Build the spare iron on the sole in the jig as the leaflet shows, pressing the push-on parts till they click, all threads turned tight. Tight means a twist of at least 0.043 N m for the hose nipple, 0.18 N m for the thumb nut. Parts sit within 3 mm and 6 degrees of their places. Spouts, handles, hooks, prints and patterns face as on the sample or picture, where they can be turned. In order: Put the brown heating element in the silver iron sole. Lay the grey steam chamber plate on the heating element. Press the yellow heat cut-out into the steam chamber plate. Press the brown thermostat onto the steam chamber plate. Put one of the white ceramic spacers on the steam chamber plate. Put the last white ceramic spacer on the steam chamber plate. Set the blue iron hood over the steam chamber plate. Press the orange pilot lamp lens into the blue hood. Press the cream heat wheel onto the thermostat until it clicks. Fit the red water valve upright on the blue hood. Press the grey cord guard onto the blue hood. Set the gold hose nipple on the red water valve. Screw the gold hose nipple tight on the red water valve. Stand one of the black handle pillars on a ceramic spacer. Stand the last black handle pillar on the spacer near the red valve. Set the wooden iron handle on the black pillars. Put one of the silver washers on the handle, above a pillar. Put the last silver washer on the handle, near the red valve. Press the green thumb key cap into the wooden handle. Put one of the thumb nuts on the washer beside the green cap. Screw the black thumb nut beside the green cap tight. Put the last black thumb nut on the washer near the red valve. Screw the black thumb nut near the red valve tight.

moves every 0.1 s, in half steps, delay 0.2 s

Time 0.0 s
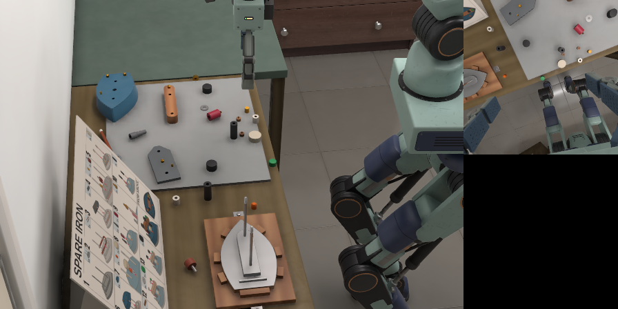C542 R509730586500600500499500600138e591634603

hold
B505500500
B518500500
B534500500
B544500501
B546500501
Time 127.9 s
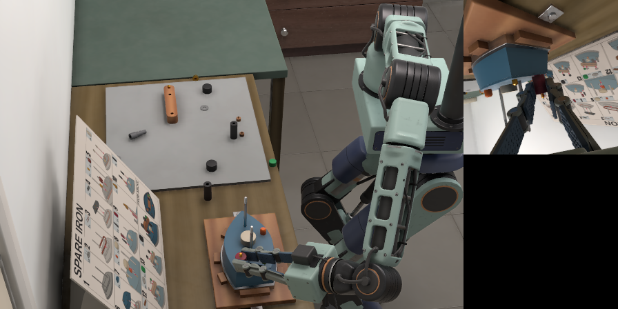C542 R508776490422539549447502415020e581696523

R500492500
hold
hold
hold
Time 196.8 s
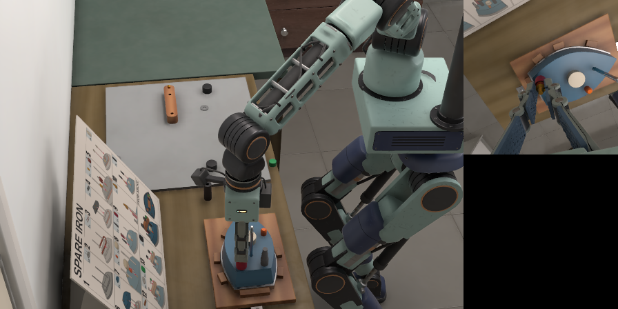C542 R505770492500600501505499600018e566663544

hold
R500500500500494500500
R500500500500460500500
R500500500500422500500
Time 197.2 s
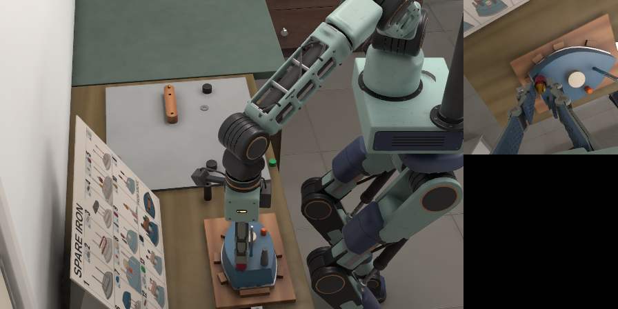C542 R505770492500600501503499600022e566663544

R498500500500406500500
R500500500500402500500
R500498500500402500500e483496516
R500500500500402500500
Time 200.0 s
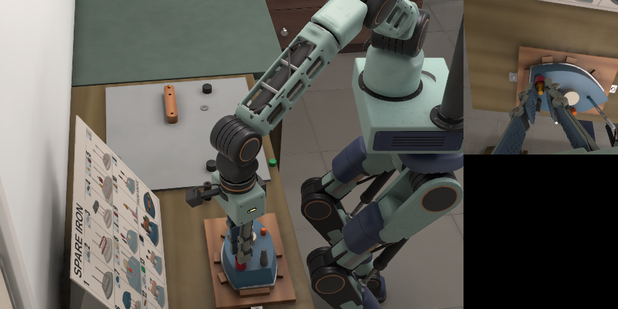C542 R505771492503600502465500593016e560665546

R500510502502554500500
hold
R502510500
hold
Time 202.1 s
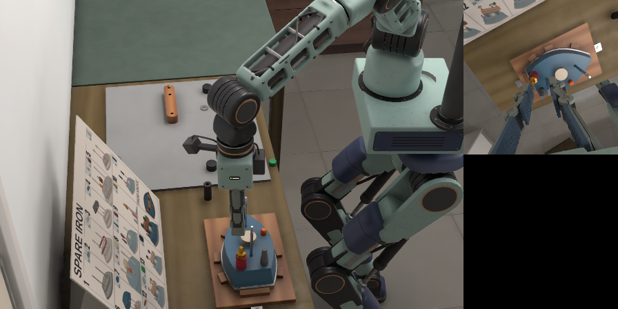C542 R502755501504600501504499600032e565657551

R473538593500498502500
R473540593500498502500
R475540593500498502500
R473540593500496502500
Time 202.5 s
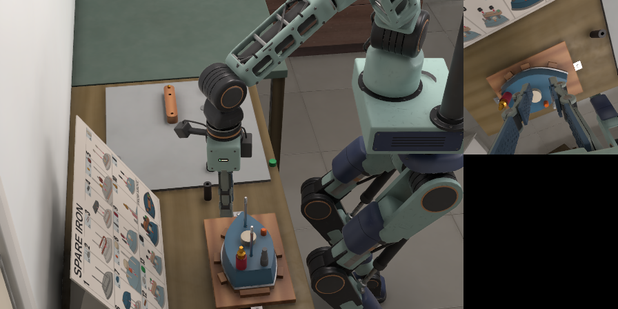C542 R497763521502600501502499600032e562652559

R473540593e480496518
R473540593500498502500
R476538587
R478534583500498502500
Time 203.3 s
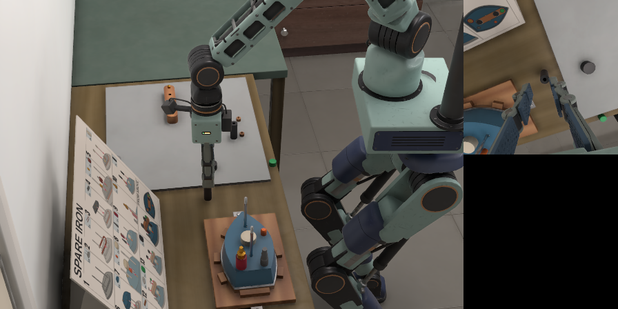C542 R487777554500600500499500600032e552651568

R500500500
hold
R500502500
R500512500
R500524500
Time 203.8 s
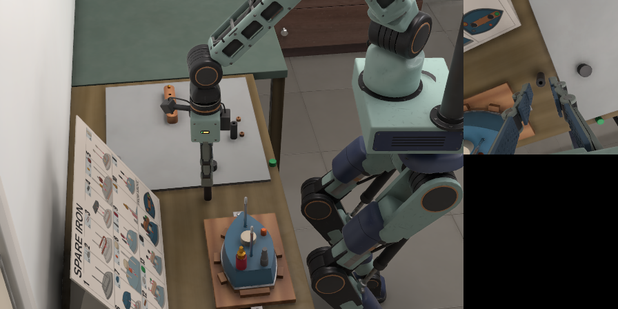C542 R487778555500600500499500600032e552651568

R500536500
R500542500
R500534500
R500520500
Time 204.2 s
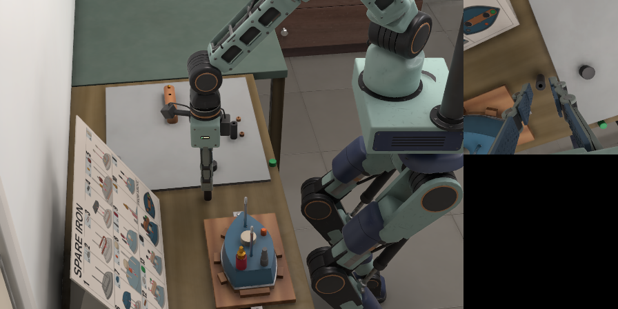C542 R487784555500600500499500600033e549654566

R500508500
hold
hold
R502500500500500500475
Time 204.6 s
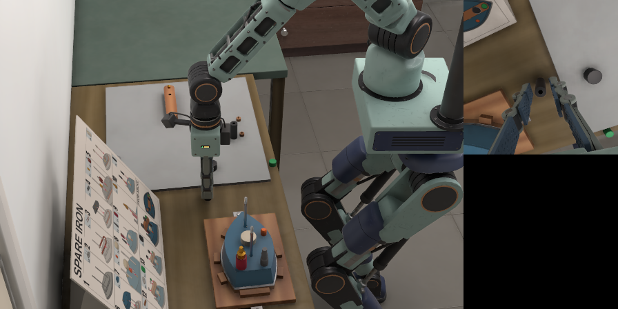C542 R487788555500600500499500600032e547655566

hold
hold
hold
hold
hold
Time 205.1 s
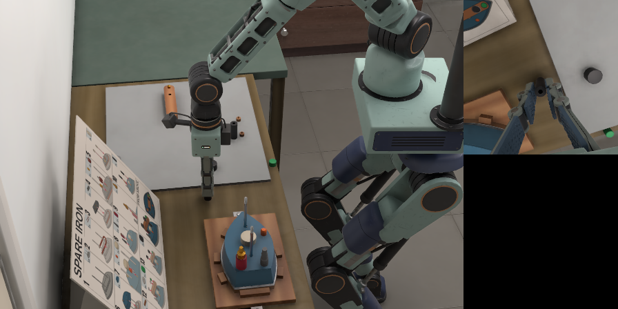C542 R487788555500600500499500600016e548655566

hold
hold
R498492500
R500484498
R505468491
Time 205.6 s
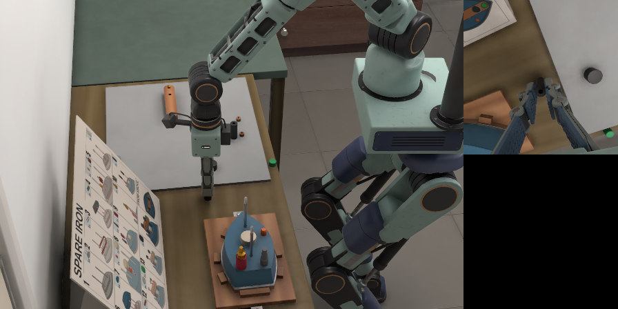C542 R487787555500600500499500600016e548655566

R510456483
R519444468
R526442455502502500500
R533438445
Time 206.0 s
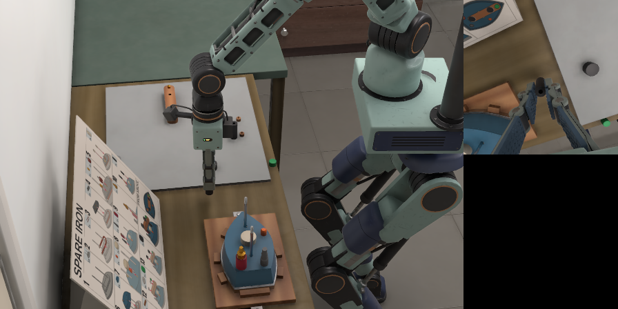C542 R489778551500600500499500600016e554651567

R536436438500502500500
R536436436500504500500e548484495
R536438436e544488494
R538438436500502498500
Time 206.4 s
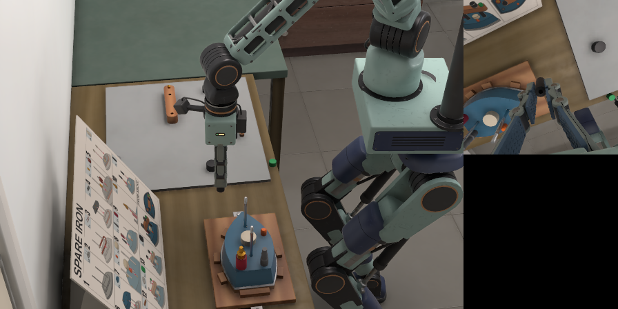C542 R497764538499600501502499600016e564646567

R536436438500502498500
R534440440500502500500
R531448447500502500500
R522462462500502498500
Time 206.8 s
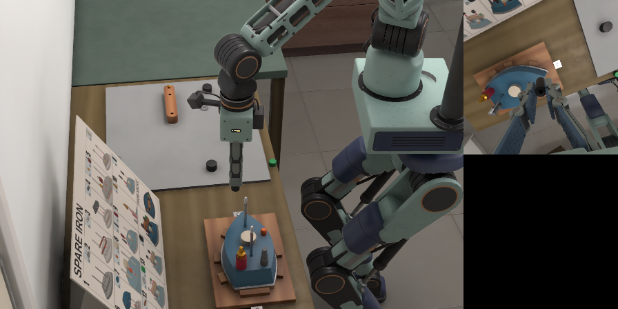C542 R504751525499600501503499600016e572643567

R514478477
R507490487
hold
hold
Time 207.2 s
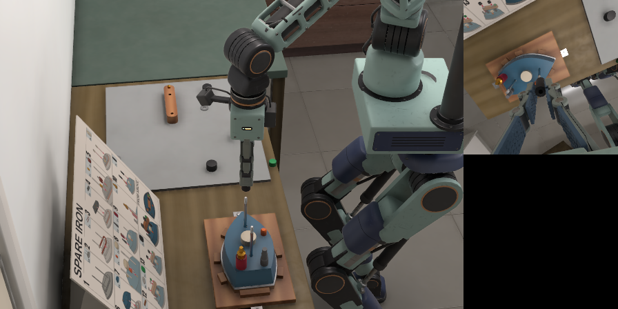C542 R508745519500600501504499600016e574643566

hold
R498508500
R498516500500500502500
R498524500
R500526500
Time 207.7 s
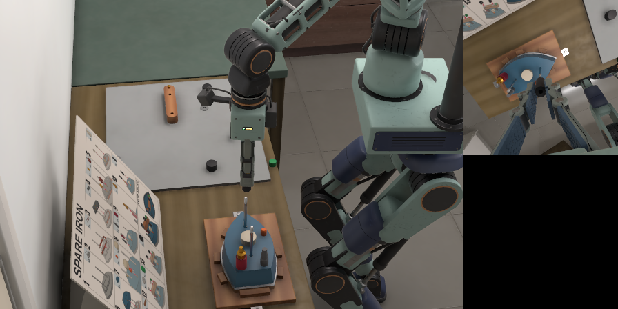C542 R508746519500600501504499600016e573643566

R500524500
R500522500
R500522500
R500524500
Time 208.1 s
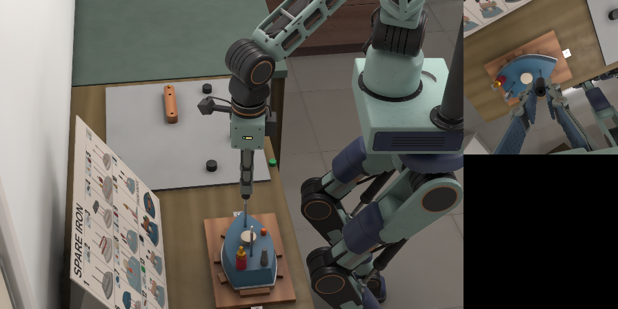C542 R508751519500600501504499600016e573645564

R500518500
R500512500
R500506500
hold
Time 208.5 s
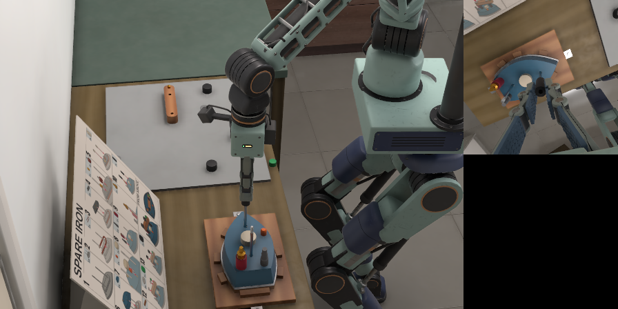C542 R508755519499600501504499600016e572646563

R500500500
hold
R500502500
R500514500
R500528500
R500544500
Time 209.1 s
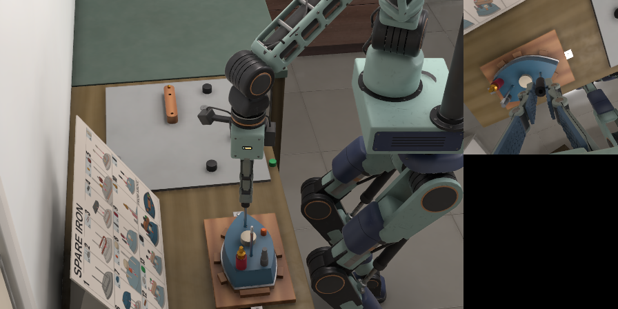C542 R508756519499600501504499600016e571646562

R500554500
R500554500
R500544500e494516480
R500528500
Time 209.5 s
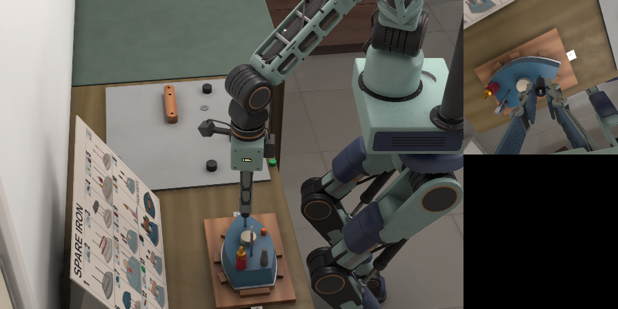C542 R508767519500600501504499600016e569649558

R500516500500500500510
hold
R500502500
hold
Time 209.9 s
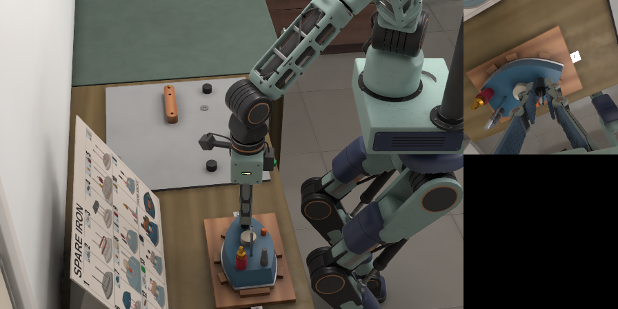C542 R508772519500600501504499600018e568651556

hold
hold
R500486500
R500468500
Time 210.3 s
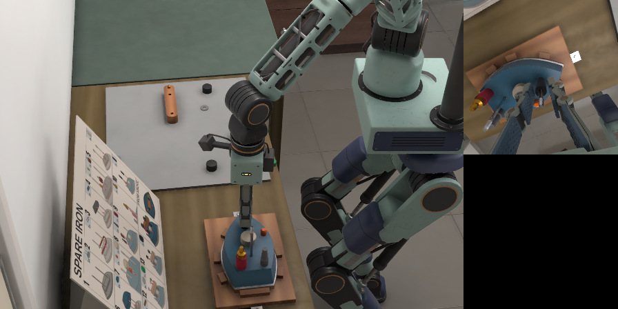C542 R508772519500600501504499600026e568651556

R500442500
R500420500
R500410504
R499416512500500500500
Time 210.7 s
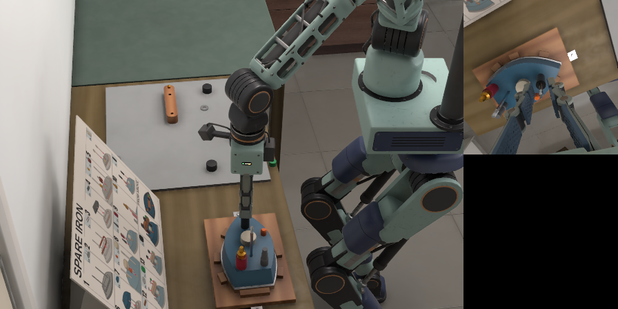C542 R508761519500600501504499600026e571647561

R497444530
R495474555500498500506
R494506581
R493526595
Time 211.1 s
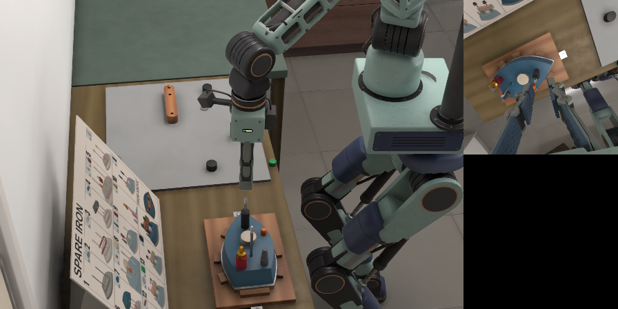C542 R507748525499600501503499600026e574641570

R492536601e499486530
R492538603500498500500
R494538603
R492536605502498500500
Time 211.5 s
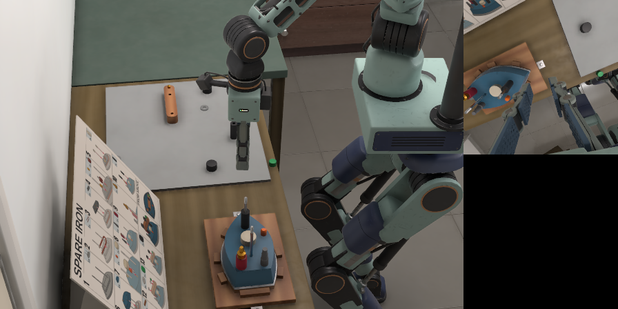C542 R506755546499600500503500600032e573638577

R492534601
R494536601502498500500
R494536603
R494536601500498500500
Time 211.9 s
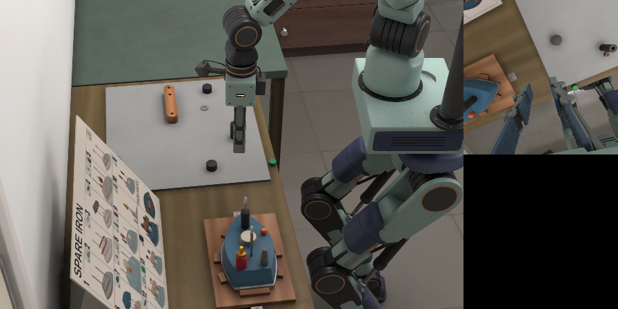C542 R504763569500600500501500600032e570636584

R492536601
R492536601502498500500e467510509
R493534597502498500500
R495532591
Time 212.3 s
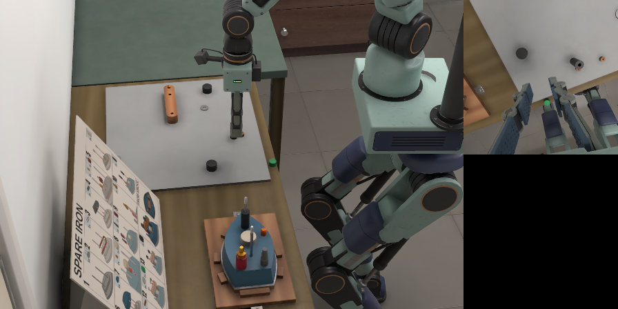C542 R503770591500600500500500600032e564637588

R494522567
R496516545
R498506518
hold
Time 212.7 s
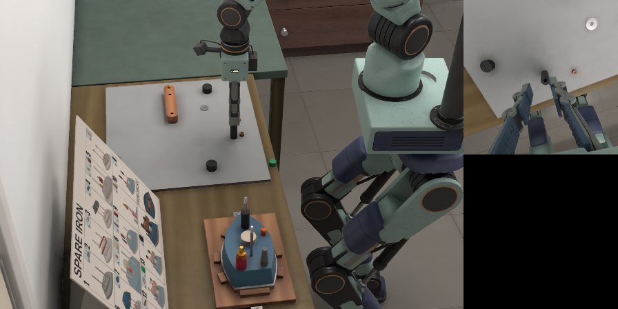C542 R502776606500600500499500600032e557639591

hold
hold
R500512500
R500526500
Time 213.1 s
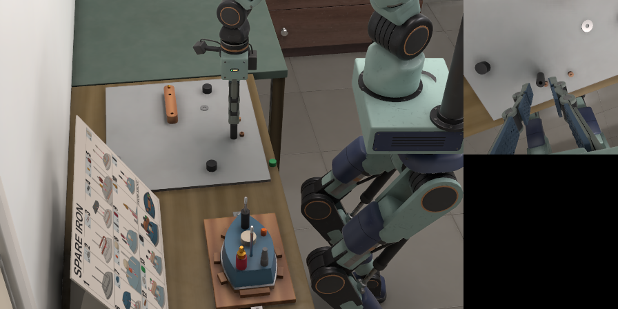C542 R502776606500600500499500600032e557639591

R500538500
R500542500
R500534500
R500520500
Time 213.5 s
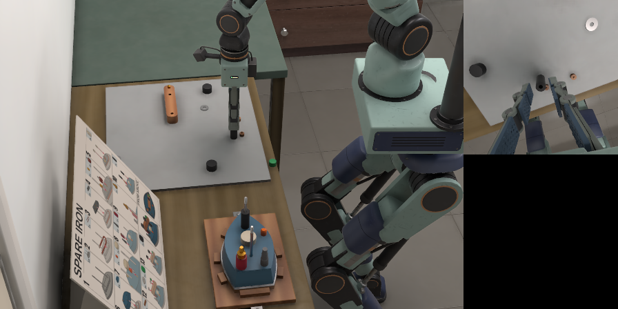C542 R502783606500600501499499600032e551643590

R500508500
R500502500
hold
R500500500500498500475
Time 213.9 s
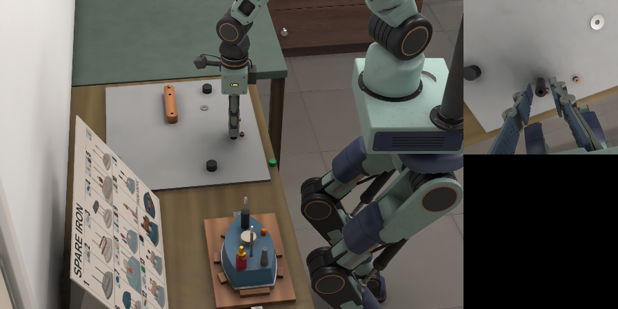C542 R502786606500600501499499600032e549644590

hold
hold
hold
hold
hold
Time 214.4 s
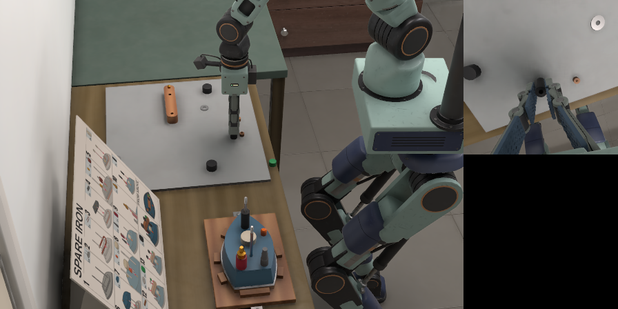C542 R502786606500600501498499600017e549644590

hold
hold
R500490500
R500480498
R502468482500496500500
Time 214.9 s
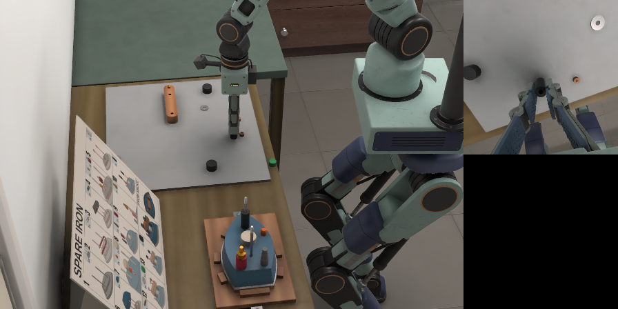C542 R502785606500600501499499600016e550643590

R504460463500492500500
R506456437500486500500
R506458415500482500500
R506460401500478500500e544488478
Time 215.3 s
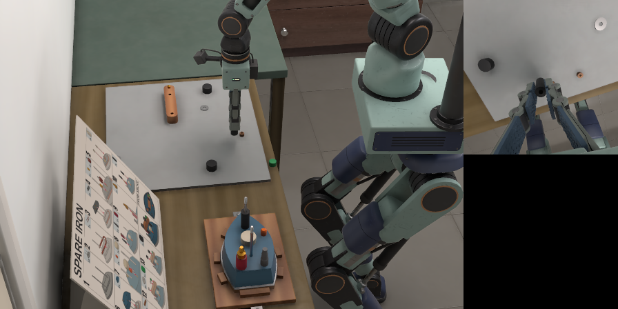C542 R503777599499600500493500600016e558640589

R508462399500478498500
R510460397500478498500
R508462399498478500500
R508462397498476500500
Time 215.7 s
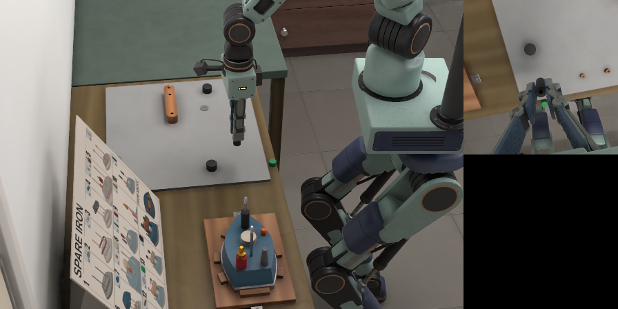C542 R504768577500600501477499597016e567637585

R508462397500476500500
R508462397500478500500
R508462397498478500500
R508460397498478500500
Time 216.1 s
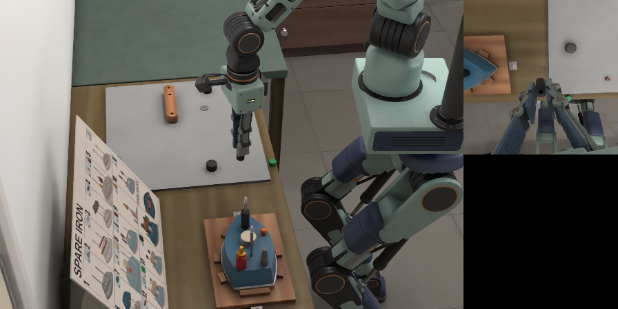C542 R506760555499600501460498592016e571637581

R508462399498478500500e507510467
R508462397500476500500
R508462397500476500500
R508462399498478500500
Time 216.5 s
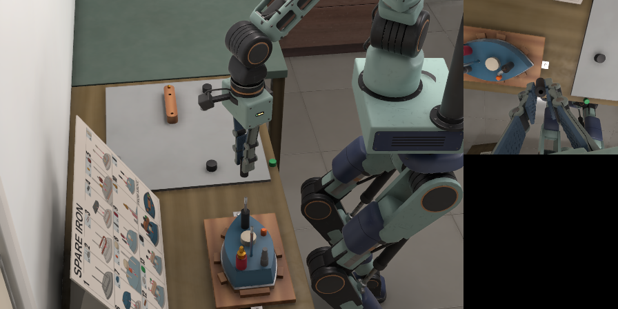C542 R507751532499600501445498583016e572639574

R508464399498478500500
R509466403500478500500
R507472407500480500500
R505490429498484500500
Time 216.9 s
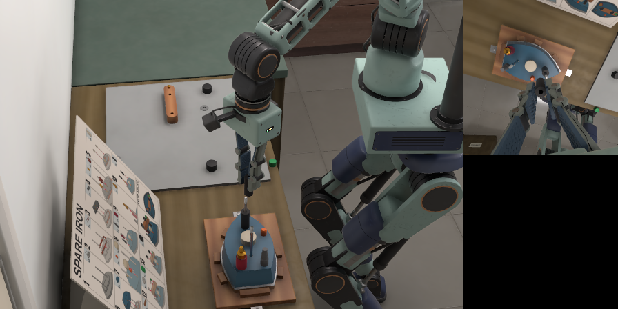C542 R509743510499600502432498573016e571644566

R503508451498490500500
R502518478498494500500
R501518492498498500500
R500512500
